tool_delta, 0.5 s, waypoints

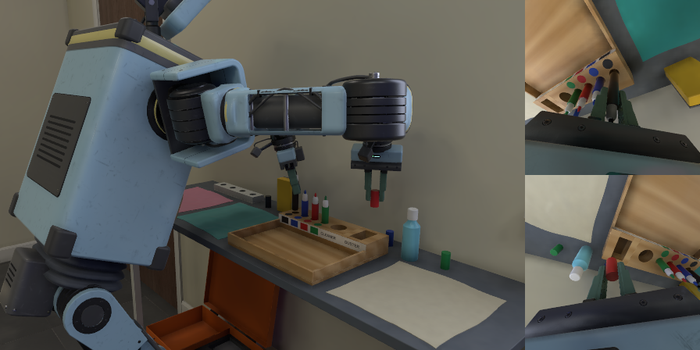R 266 291 1029, 6 98 16, -96 1 29, 19. L 95 330 1239, 26 97 -2, 9 0 100, 18. Base. Camera 452, 0 23 97, 100 0 0

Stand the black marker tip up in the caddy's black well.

R500500500500500500490 L500499505500500500494
